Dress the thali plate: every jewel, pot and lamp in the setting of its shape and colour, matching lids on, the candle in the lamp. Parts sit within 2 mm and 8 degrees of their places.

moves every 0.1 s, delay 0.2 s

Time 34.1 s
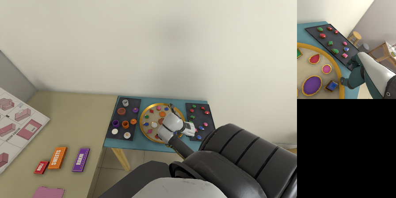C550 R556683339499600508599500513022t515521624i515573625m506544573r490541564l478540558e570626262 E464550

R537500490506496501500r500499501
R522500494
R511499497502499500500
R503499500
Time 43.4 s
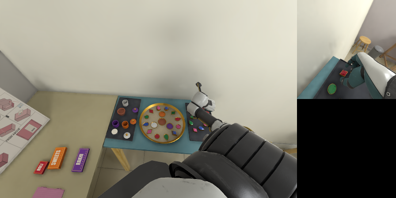C550 R592684389498594534600501503022t515521624i515573625m506543574r490541566l478539559e578613295 E464550

hold
hold
R498501499t500503500i500497500
R498504500t501508499i501492499m500500498r500500498l501500499
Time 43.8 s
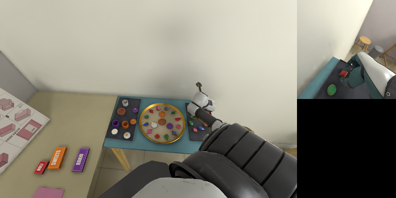C550 R593684389498594534600500503022t515521624i515573625m506543574r490541566l478539559e578614295 E464550

R498506500500500499500t500503500i500497500m500500501r500499500l501500500
R499507501t500499500i500501500
R499507500r500500501
R499506500
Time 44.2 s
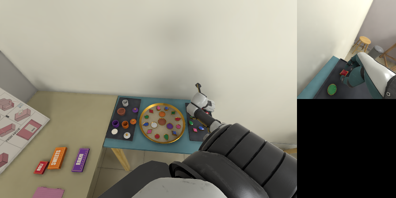C550 R593686389499594534600500503016t515525624i516569625m507543574r490540566l479539559e576615295 E464550

R499503499
hold
hold
hold
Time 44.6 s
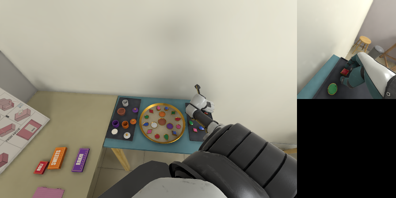C550 R593689389499594534600500503019t515523624i516571625m507543575r490540566l479539559e574617295 E464550

Rt500505500i499495500
R499499499
Rt500505500i500495500
Rt500504500i501494500
Rt500504500i501495500
Rt500504500i500495500
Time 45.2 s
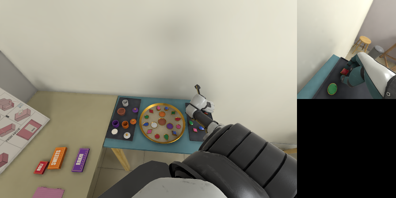C550 R593689389499594534600500503011t515528624i515566625m507543575r490540566l479539559e574617295 E464550

Rt500501499i500497499
Rt501506498i501493497m500500498r500500499l500500499
Rt501511497i502488496m500500497r500500497l500500497
R499498500t501513496
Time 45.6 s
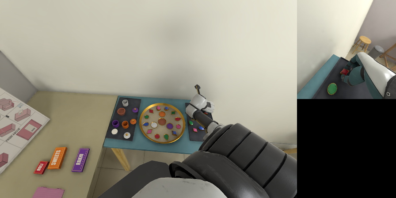C550 R593689389499594534600500503008t515529624i515562625m507543574r490540566l479539559e574617295 E464550

R498494500m500500497r500500497
R495488499i502489497m500500497r500500497l501501498
R484483499t501511497i502488496m500500497l501501498
R471482498m500500497r500500497l501501498
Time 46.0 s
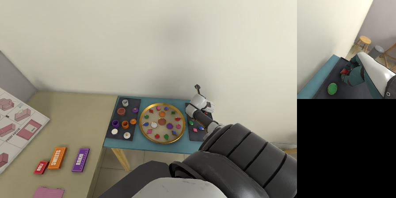C550 R592687389499594534600500503007t515531624i516562625m507544570r490540562l479539556e575616295 E464550

R453486497m500500497r500501497l500500498
R439491496500499500500
R427495496m500500497r500501497l500500498
R423497496500498500500
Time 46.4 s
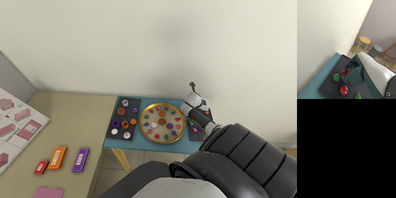C550 R577682388499594534600500503007t515531624i516562625m507544567r490541559l479540554e570620294 E464550

R422499496m500500497r500501498l500501498
R421499496500498500500
R421499495
R422499495m500501499r499501499l500501499
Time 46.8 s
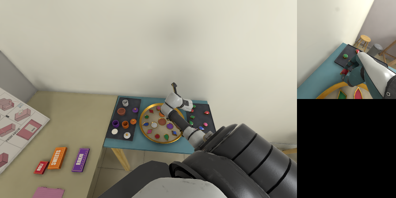C550 R548682387498594534600500505007t515531624i516562625m507544564r490542557l478541551e549629293 E464550

R423499495500499500500
R425499495500498500500
R432501496
R442504496
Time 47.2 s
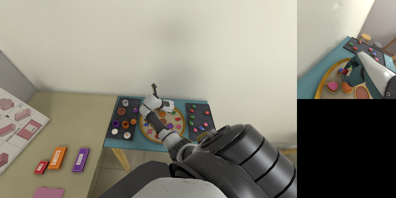C550 R520682385498594534600499507007t515531624i516562625m507545563r490542556l478542551e525631292 E464550

R460506497
R477507497
R491506498
R497504499501499501500
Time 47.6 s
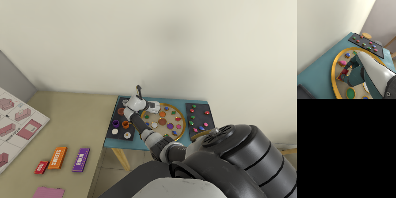C550 R503684384498594534600499508007t515531624i516562625m507545563r489542556l478542551e512629294 E464550

hold
hold
hold
R500499499
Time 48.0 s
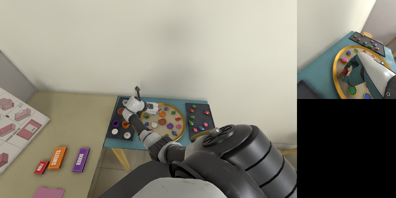C550 R502686384497594535600500509007t515531624i516562625m507545563r489542556l478542551e511629293 E464550

R500501499500502500500
R501503498499504500500
R501504498
R500504498500502500500
R500504499
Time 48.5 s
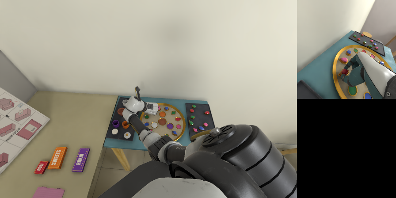C550 R502687384498594534600500506007t515531624i516562625m507545563r489542556l478542551e510628294 E464550

R499503499
hold
hold
Rt502509498i501491498
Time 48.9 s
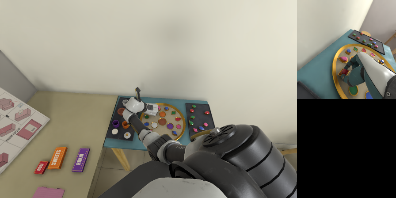C550 R502689384498594534600500505007t515531624i516561625m507545563r489542556l478542551e510628295 E464550

R500499499t500503499i500497499
Rt500499500i500501500
R500498499t500497500i500503500
R500494499t500495500i500505500
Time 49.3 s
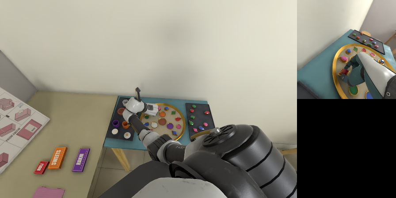C550 R502689384498594534600500505009t515529624i516562625m507545563r489542556l478542551e510628295 E464550

R500490499t500493500i500508500m500499505r500500503l501498504
R501485499500501500500t500495500m500498507r500499503l500499503
R503483498500502500500m499499509r500498507l501498506
R512486497499505500500i499501500r500500504
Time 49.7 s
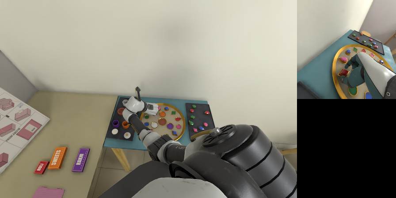C550 R502686384498594534600500504018t515523624i516570625m507543567r490542558l478540553e511628294 E464550

R524492494498509500500m500501504r500499503l500500503
R542496492497515500500r500500502l500500502
R556498489496521500500r500500502
R567498488495525500500m500500501r500500502l501499502
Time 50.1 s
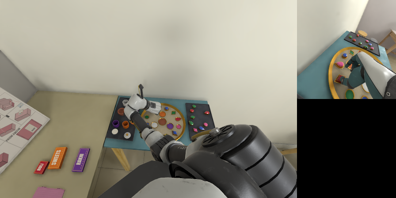C550 R511683382502595532600500494020t515522624i515571625m506544573r490541563l478540557e516629295 E464550

R571498486494526501500r500500502l501500501
R572497486495527502500l501500501
R572498486495527502500
R571498486495527502500
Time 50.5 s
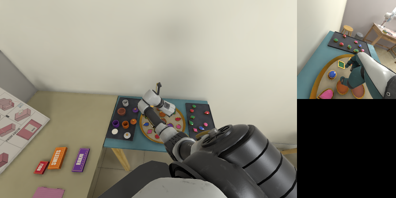C550 R537683377510597524592500461020t515522624i515571625m507543574r490541565l479539559e532629299 E464550

R568498487495525503500
R558499489496521503500
R545499491497517502500
R527500493498511501500
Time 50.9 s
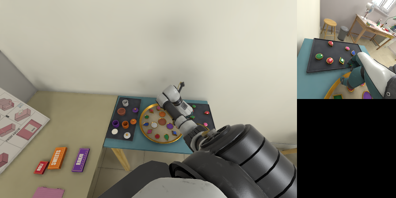C550 R563683373513598515575500434020t515522624i515571625m507543574r490541565l479539559e550623304 E464550

R514499496499506501500
hold
hold
hold
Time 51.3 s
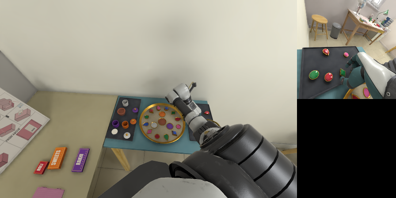C550 R570684371512599512567500426020t515522624i515571625m507543574r490541565l479539559e555621306 E464550

R500501500
R500504500500500499500
R499507499
R498508499
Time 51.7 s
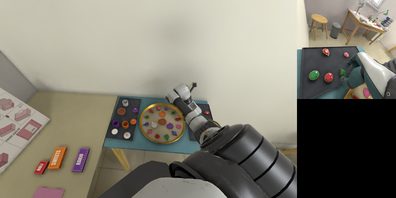C550 R571685371513599511567500426020t515522624i515571625m507543574r490541565l479539559e555621306 E464550

R499507499
R500505500
R500502499
R499500499
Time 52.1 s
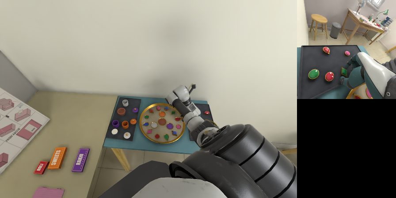C550 R571688371513598511567500426020t515522624i515571625m507543574r490541565l479539559e552621307 E464550

hold
hold
R499499499t500504500i500495500
hold
Ri500495500
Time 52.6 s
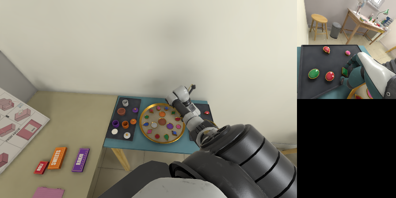C550 R570688371513598511567500426019t515523624i515571625m507543574r490541565l479539559e552621307 E464550

Rt499503500i500495500
Ri500495500
Rt500503501i501495500
Rt500503501i500495500
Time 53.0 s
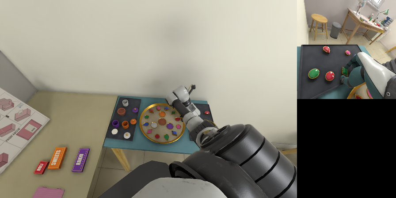C550 R570689371513598511567500426011t515527624i515564626m507543574r490541565l479539559e552622307 E464550

Rt500504500i500495500
Rt500503499i500496499
R500499499t501508498i502492497m500500498r500500499l500500498
Rt501512496i502488495m500500497r500500497
R499498499t501513496i502488496m500500497l501500497
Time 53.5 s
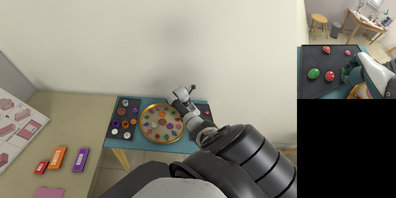C550 R570689371513598511567500426009t515528625i515561626m507544574r490541565l479539559e552622307 E464550

R498494500500499500500t501514496i501488496m500500497r500500497
R496490500500498500500i502488496m500500497r500500497l501501498
R489486503500494500500i502487496m500500497l500500498
R479485506501488500500m500500497r500500497l500500498
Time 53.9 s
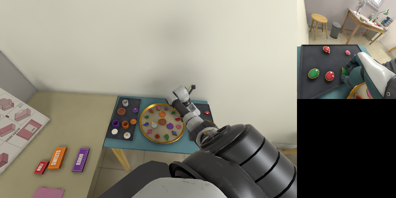C550 R570688371513598511568500427007t515529624i516560625m507544570r490541562l479539556e552622306 E464550

R465488510500480500500m500500497l500500498
R454493514500474500500
R448498517500471500500m500500497r500501497l500501498
R449501517501472500500
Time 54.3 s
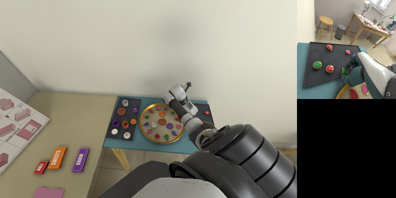C550 R561684374510599514580500440008t515529624i516560625m507544567r490541559l479540554e546624304 E464550

R457504513501476500500
R469504509501482500500m500501498r500501499l500501499
R483504505500490500500
R493502502
